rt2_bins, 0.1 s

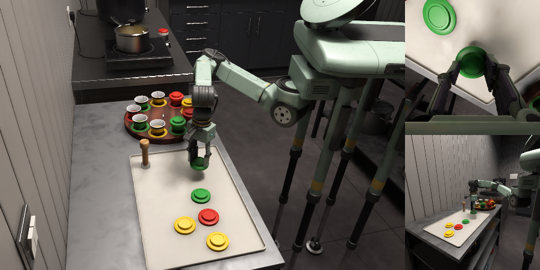R 562 155 887, 0 1 -100, 78 -62 0, 45. Base. Camera 626 1120 1657, -6 -82 -57, -100 4 5

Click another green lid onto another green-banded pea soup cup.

0 138 110 132 128 128 128 172 128 128 128
